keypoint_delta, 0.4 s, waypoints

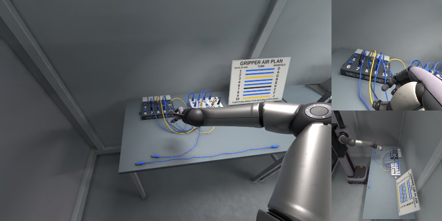R 36 513 443, -52 84 11, 21 1 98, 11, tips 12 23 104, 13 56 105, 5 37 63, -8 34 56. Base. Camera 683, 0 72 70, 100 0 0

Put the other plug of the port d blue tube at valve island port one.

R502501502499499495501499503t500500500i499501500m500500499r500500500 B493514500
